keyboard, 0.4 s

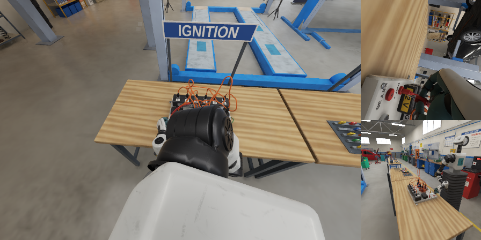R -65 641 421, 57 49 67, -74 -7 67, 1, tips 18 34 106, 19 57 108, 7 45 63, -10 43 56, -22 42 51. Base. Head -73 55. Camera 736, 0 82 57, 100 0 0

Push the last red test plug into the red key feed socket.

> d3 f12 s3 l1 x1
